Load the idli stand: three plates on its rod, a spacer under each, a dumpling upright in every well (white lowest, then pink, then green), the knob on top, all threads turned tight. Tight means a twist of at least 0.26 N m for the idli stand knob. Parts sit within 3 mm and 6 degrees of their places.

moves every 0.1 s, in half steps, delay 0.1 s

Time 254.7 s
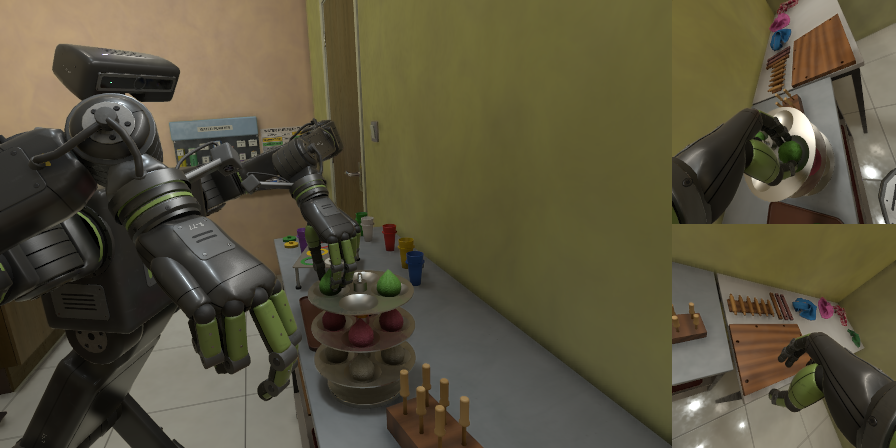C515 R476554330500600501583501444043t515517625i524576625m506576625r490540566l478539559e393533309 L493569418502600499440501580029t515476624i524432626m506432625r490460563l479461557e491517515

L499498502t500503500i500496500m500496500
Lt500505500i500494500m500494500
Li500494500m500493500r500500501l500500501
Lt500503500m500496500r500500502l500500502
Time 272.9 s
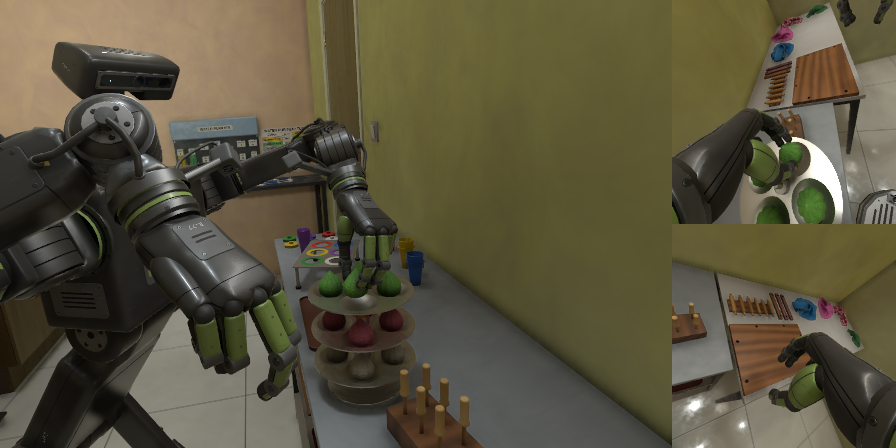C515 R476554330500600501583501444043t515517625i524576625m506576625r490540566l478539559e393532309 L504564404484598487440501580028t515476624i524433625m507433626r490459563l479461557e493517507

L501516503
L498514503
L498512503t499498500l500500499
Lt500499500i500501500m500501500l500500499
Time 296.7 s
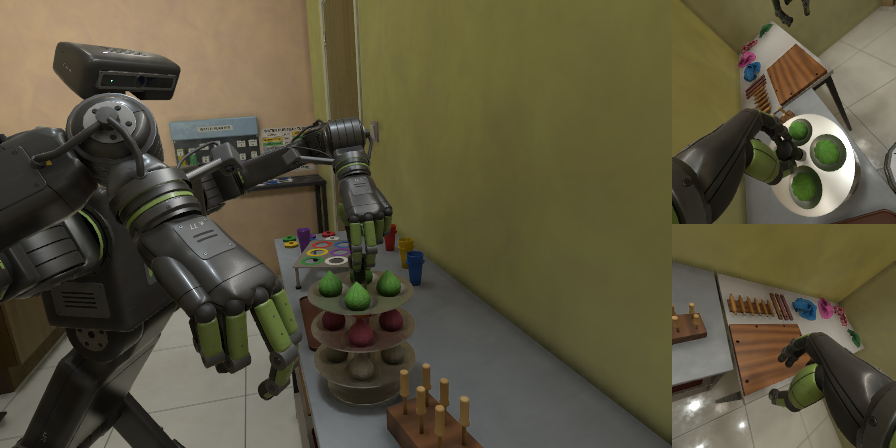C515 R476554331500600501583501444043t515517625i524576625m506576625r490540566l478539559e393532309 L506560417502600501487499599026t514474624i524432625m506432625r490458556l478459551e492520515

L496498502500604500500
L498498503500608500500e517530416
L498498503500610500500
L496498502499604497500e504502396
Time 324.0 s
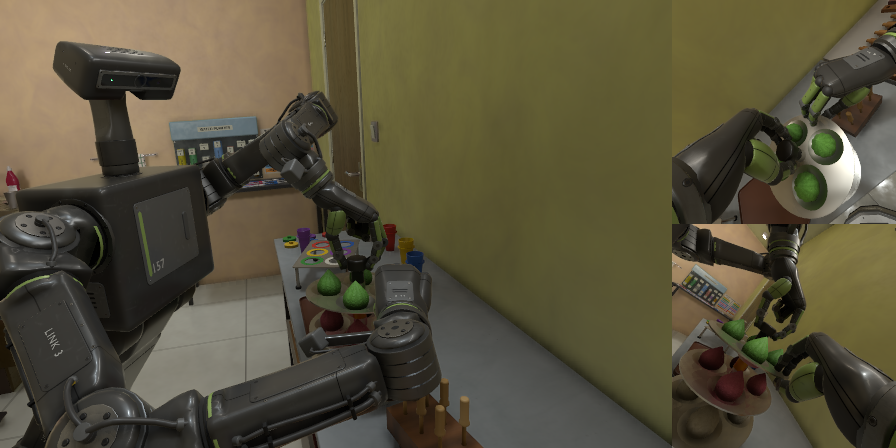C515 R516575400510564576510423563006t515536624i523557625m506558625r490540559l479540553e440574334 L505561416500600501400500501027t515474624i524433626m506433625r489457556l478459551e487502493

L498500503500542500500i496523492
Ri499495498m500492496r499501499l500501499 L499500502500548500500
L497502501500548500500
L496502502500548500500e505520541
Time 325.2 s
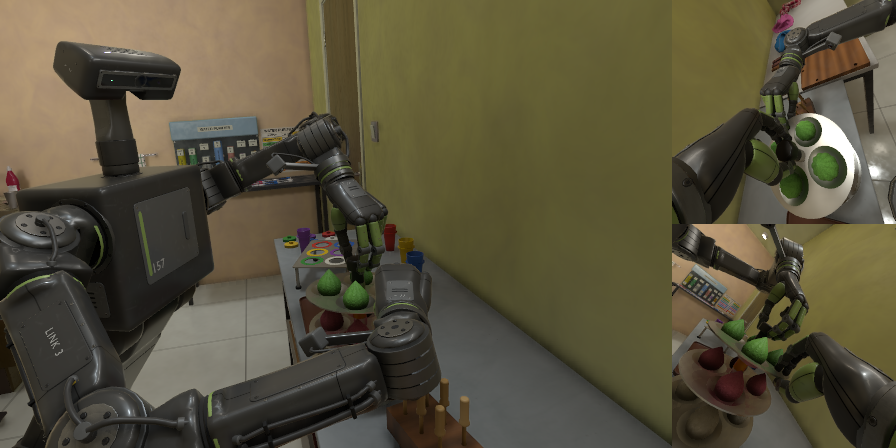C515 R516575400510564576510423563006t515536624i523557625m506558625r490542556l478542551e440574334 L505561416502600501445501584026t513474624i524433626m507433625r489457556l478459551e490514514

L496510502502550501500
L496510502502550501500
L496510502502542501500
L496512502502522501500
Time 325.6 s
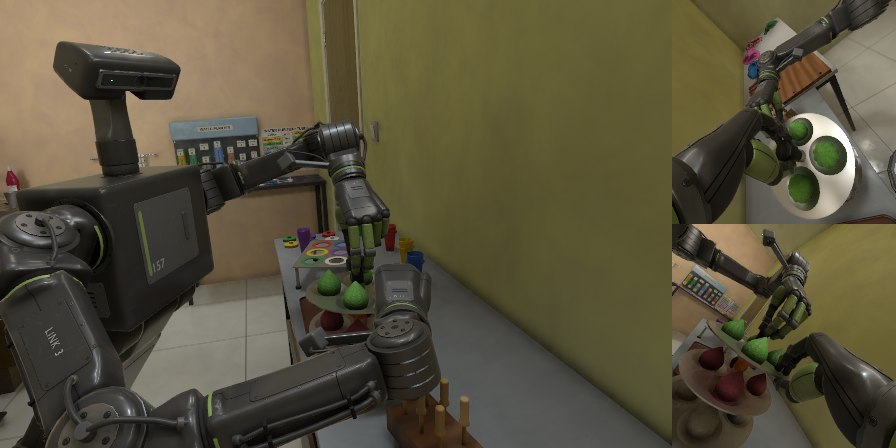C515 R516575400510564576510423563006t515536624i523557625m506558625r490542556l478542551e440574334 L505561417503600500478500598026t514474624i524433626m507433625r489457556l478459551e492521515

hold
hold
L496510502502522501500e504512493
L496510502502542501500e509524486
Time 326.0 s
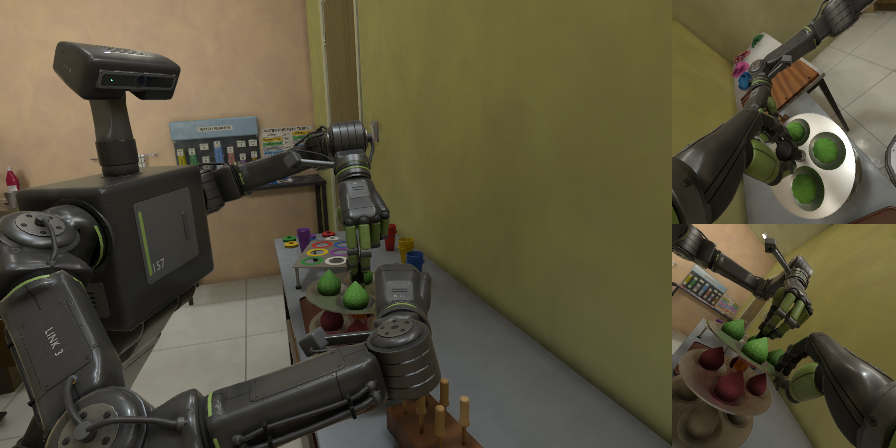C515 R516575400510564576510423563006t515536624i523557625m506559625r490542556l478542551e440574334 L505561417503600500488500599026t514474624i524433626m507433625r489457556l478459551e493523515

L496512502502550501500e511530483
L496512502502550501500
L496510502503550502500
L496510502503548502500
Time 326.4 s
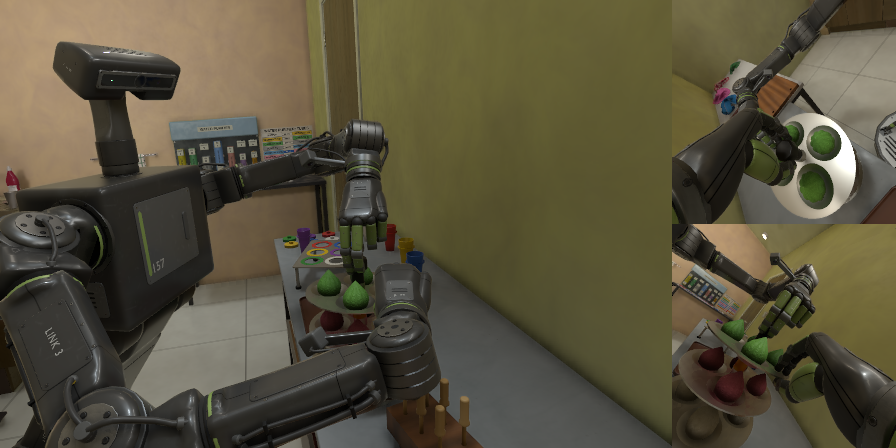C515 R516575400510564576510423563006t515536624i523557625m506559625r490542556l478542551e440574334 L505562417503600500521500598026t514474624i524433626m507433625r489457556l478459551e494527512

Ri499496499m499491496r500501499 L496512502502532501500
hold
hold
hold
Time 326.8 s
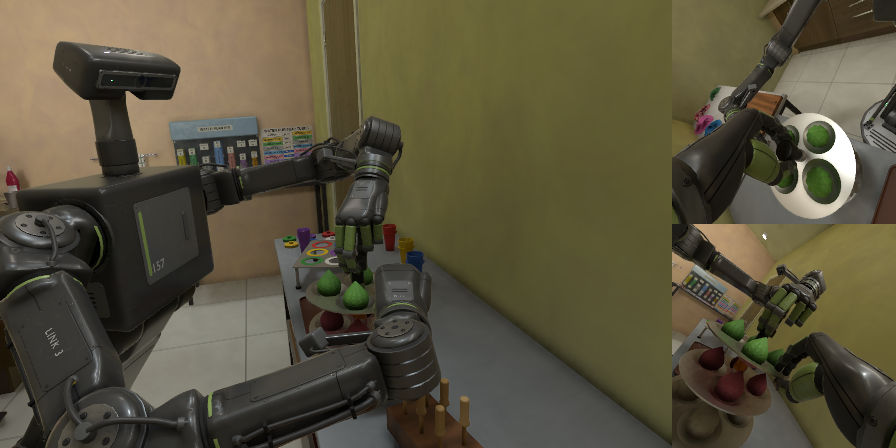C515 R516575400510564576510423563007t515536624i523557625m506559625r490543556l478542551e440574334 L505562417503600499543499590026t514474624i524433626m507433625r489457556l478459551e496530507

L496510502502520501500
L495510504502538501500
L496510502502546501500e506510461
L496510502502548501500e504504455
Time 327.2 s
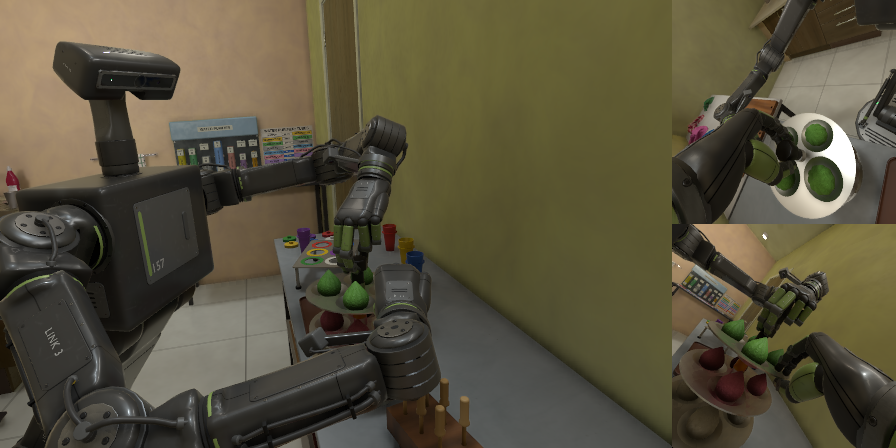C515 R516575400510564576510423563007t515536624i523557625m506559625r490543556l478542551e440574334 L505562417503600499554499584026t514474624i524433626m507433625r489457556l478459551e496531504

L496510502503548499500
L496510502503544499500t507460482
L496510502502528501500
hold
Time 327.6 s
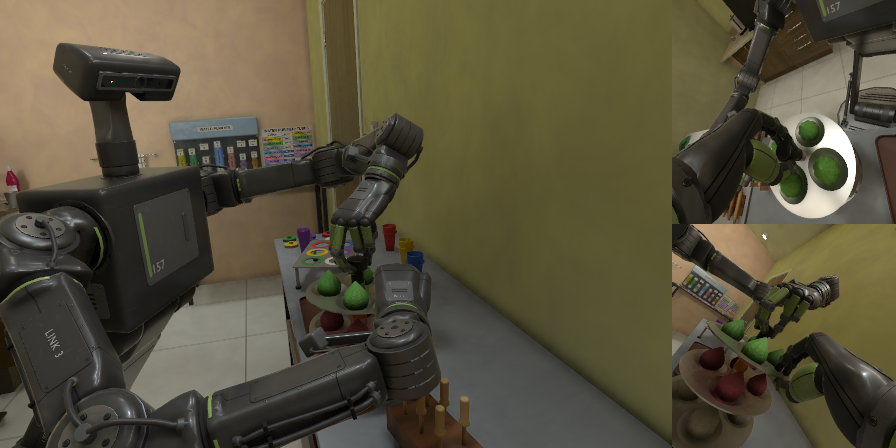C515 R516575400510564576510423563007t515536624i523557625m506559625r490543556l478542551e440575334 L505562417503600499579498561026t514474624i524433626m507433625r489457556l478459551e497531495

hold
L495504504
Rt500508498i500497499m500493497 L495498504t504469488i498517494m499514495
Rt500503499i500499500m500497499 L495496504t501489498i499506499m500505499
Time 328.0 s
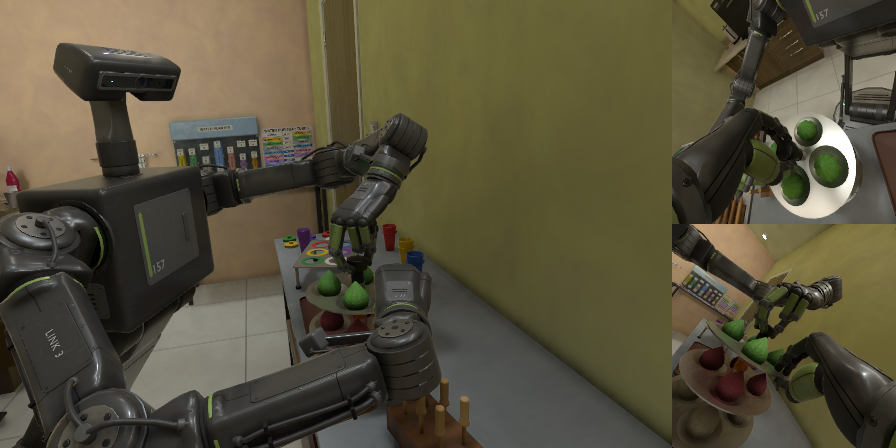C515 R516575400510564576510423563007t515536624i523557625m506559625r490543556l478542551e440575334 L505562417503600499582499558026t515475624i524433626m507433625r489457556l478459551e497532494

Rt500499500i500501500m500501500 Lt500501500i500499500m500499500
Rt500497500i500503500m500503500 Lt500503500i499497500m500497500
Rt500496500i500505500m500506500 Lt500504500i500495500m500495500
Rt500493500i500508500m500507500r500498504l500499502 Lt501509500i500489500m500488500r500500503l500501502
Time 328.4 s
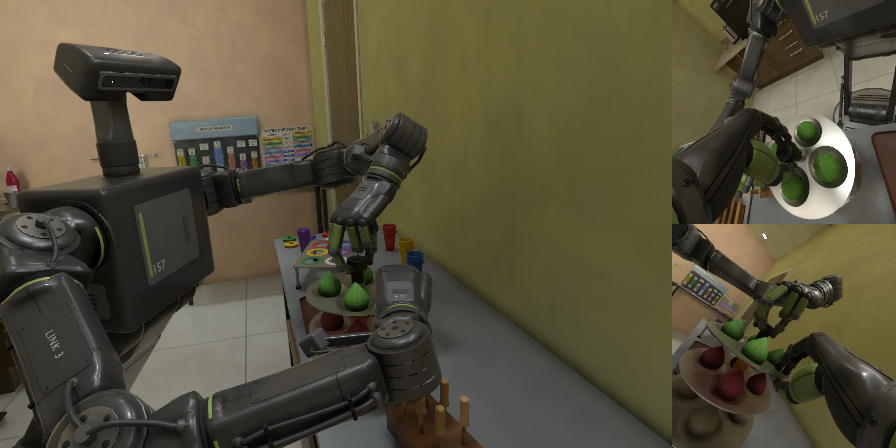C515 R516575400510564576510424564011t515533624i523559625m506561625r490543556l478542551e440575334 L505561417502600499582499558032t514478624i524431626m506431625r489457556l478459551e497531494

Rt500495500i500507500r500499504l501498505 Li500492500m500492500r500501504l501502505
Ri500504500r500498507l500499504 Lt500504500i500496500m500496500r500502507l500501504
hold
Rr500500503l500500502 Lt500498500m500501500r500499503l500500502
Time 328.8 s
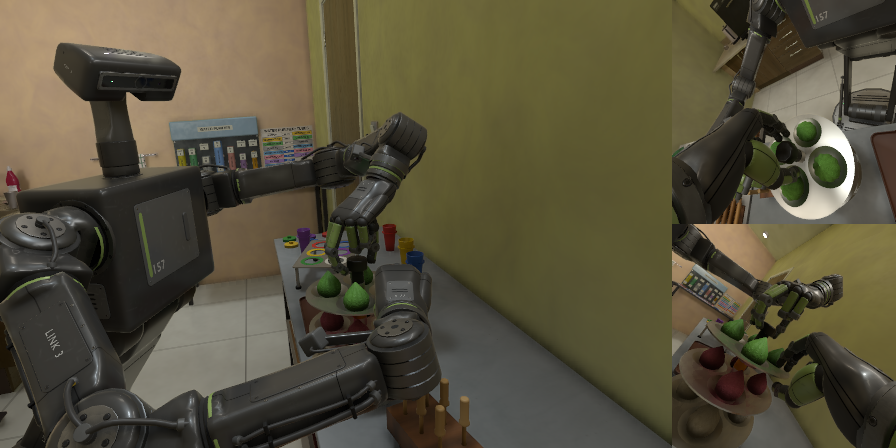C515 R516575400510565576510424564023t515528624i523567625m506567625r490541562l478540556e440574334 L504561417502600499582499558048t515485624i524422626m507422625r490459562l478460555e497531494

R497498501r500500502 Lr500500502
R499498490r500500502 Lt500499500r500500502l501500502
R504498474r500500502l500500502
R510496454r500500502e508482498 Ll501500502
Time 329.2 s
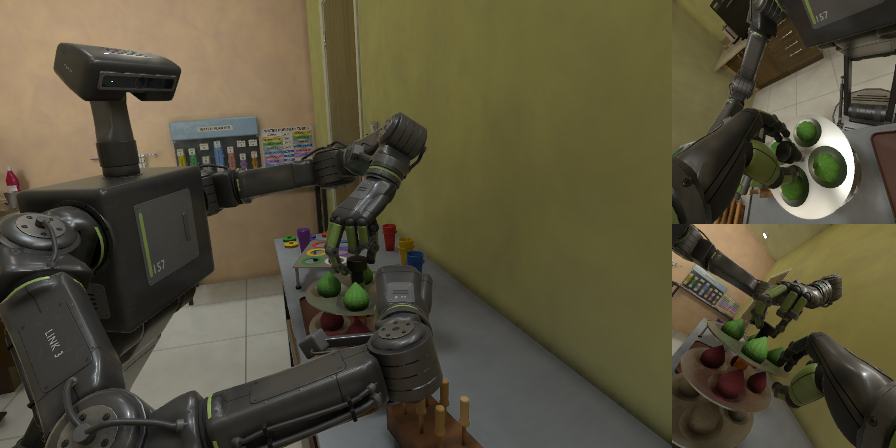C515 R517575398510565576510424564024t515528624i523567625m506567625r490540565l478540557e440574334 L504561417502600499582499558046t515484624i524422626m507423625r490459565l478460558e497531494

R514496440e512478500 Lr500501501
R516498430e517476503
R516498430l501499501e524476508 Ll500501501
R515496431e527472510
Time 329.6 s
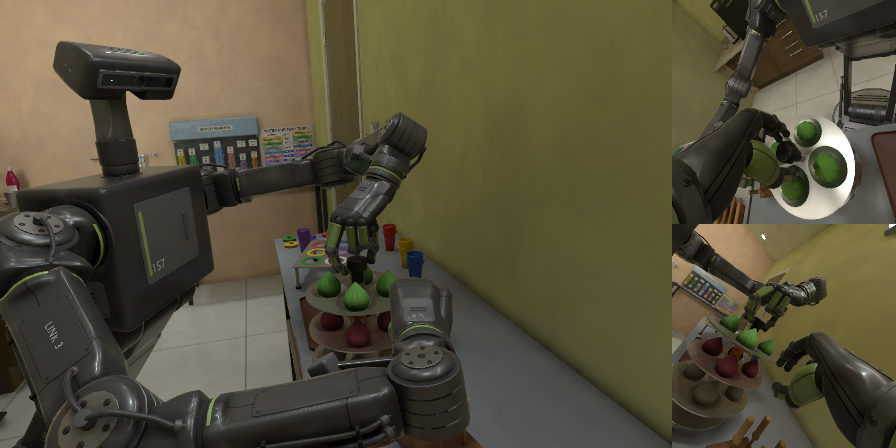C515 R520575384510564576510424564024t515528624i523567625m506567625r490541566l478540559e442571334 L505561417502600499582499558046t515484624i524422626m507423625r490460566l479460559e497531494

R514498436
R511498453
R506498471
R501498487
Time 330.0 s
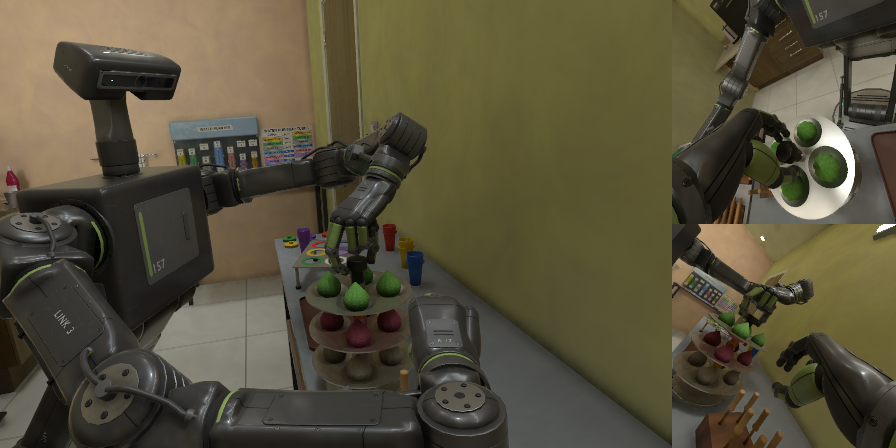C515 R524575371510564576510423564024t515528624i523567625m506567625r490540566l479539560e447565336 L505561417502600499582499558046t515484624i524422626m507423625r490460566l478461560e497531494

hold
hold
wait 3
R496496507
hold
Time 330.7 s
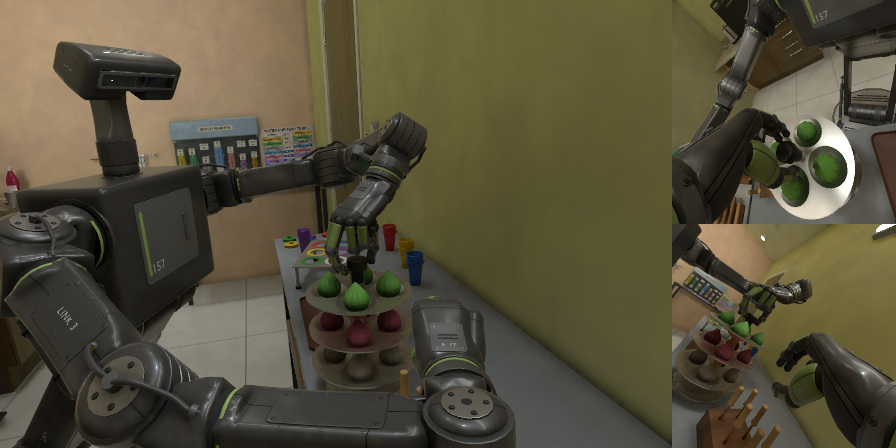C515 R524575370510565576510424564024t515528624i523567625m506567625r490540566l479539560e449564337 L505561417502600499582499558046t515484624i524422626m507423625r490460566l478461560e497531494

hold
hold
L499498502500478500500
L499498502500452500500
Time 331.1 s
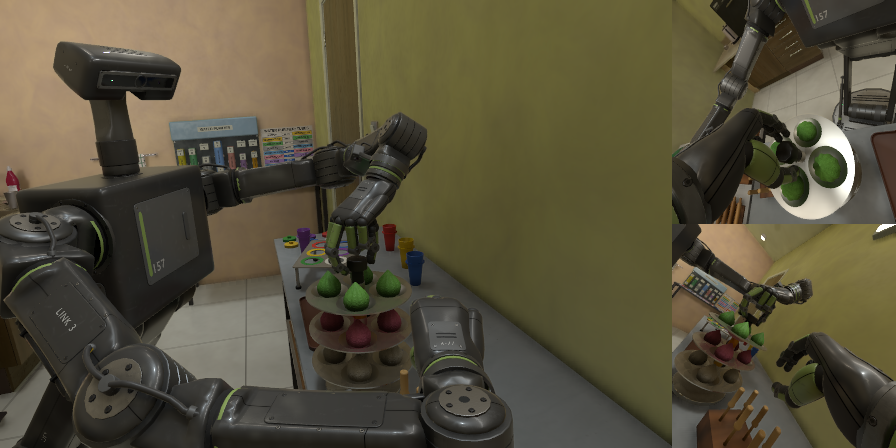C515 R524575371510565576510424564024t515528624i523567625m506567625r490540566l479539560e448564336 L504561417502600499582499558046t515484624i524422626m507423625r490460566l478461560e497531494

L500498504500426500500e493486567
L499498506500406500500
L497496505500398500500
L496496502498398499500e478452557
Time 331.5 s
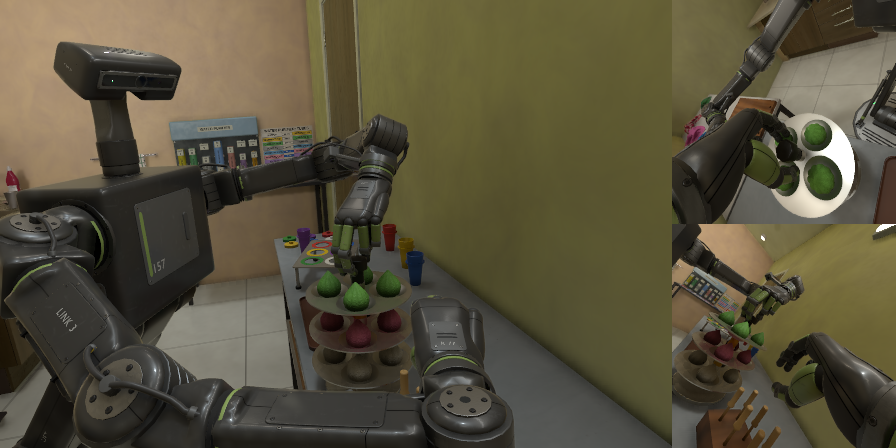C515 R524575371510565576510424564024t515528624i523567625m506567625r490540566l479539560e448564336 L505562417503600501543498590046t515484624i524422626m507423625r490460566l478461560e496528507

L497498501498404499500e476436534
L497498501499410502500
L498498499499412502500
L498498499500412500500
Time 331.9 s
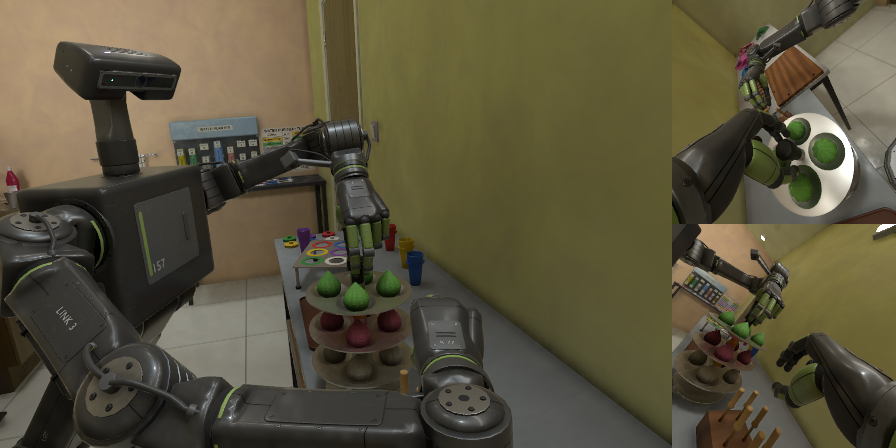C515 R524575371510565576510424564024t515528624i523567625m506567625r490540566l479539560e448564336 L505561417502600502474499596046t515484624i524422626m507423625r490460566l478461560e491516515

L497498501500408500500e483440459
L497496501500402500500
L497496501498396499500
L499498502498394499500e484456409
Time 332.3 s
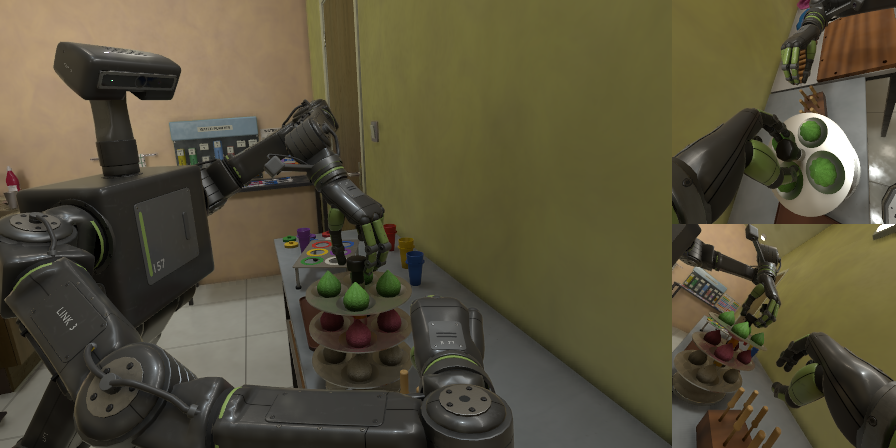C515 R524575371510565576510424564024t515528624i523567625m506567625r490540566l479539560e448564336 L504561417501600502419499558046t515484624i524422626m507423625r490460566l478461560e487504507

L499498502500394500500
L499498502500394500500e481476398
L499498502500398500500t500495500i500506500m500505500
L496498502500418500500
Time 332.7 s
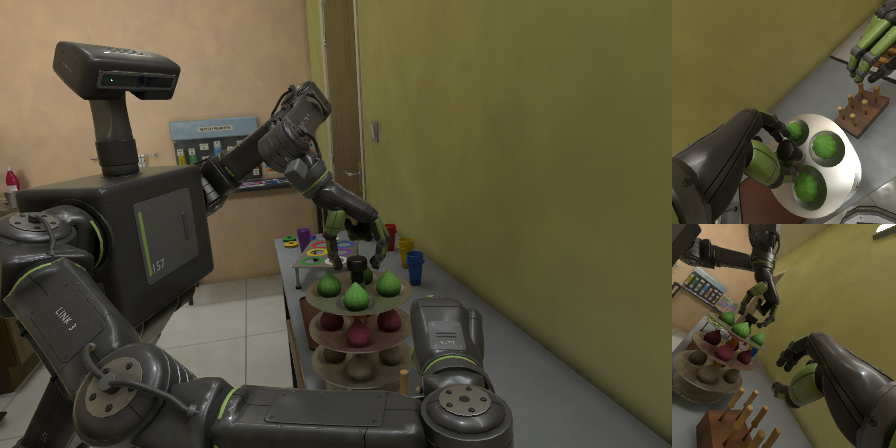C515 R524575371510565576510424564024t515528624i523567625m506567625r490540566l479539560e448564336 L505561416500600500401500484046t515484624i524422626m507423625r490460566l478461560e483496488

L496500502501442503500t500495500i500506500m500505500
L498498503499470502500t500496500i500507500m500505500
L498498503500490500500t500496500i500507500m500505500
Lt500496500i499507500m500505500
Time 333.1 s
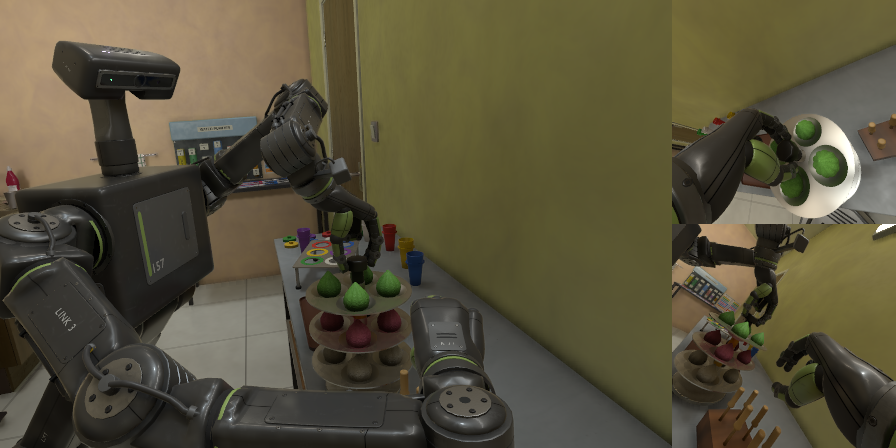C515 R524575371510565576510424564024t515528624i523567625m506567625r490540566l479539560e448564336 L505561416499600500418500443034t515478625i524430626m506429625r490460566l478461560e482497477

Lt499500500i499501499m500505500
L496498502500508500500t500491498i499507498m500504499l501500499
L496500502500534500500t502478494i498514496m499509496r500500497l501499498e501494524
L496498502499558502500t503466488i497520494m499515493l501500497
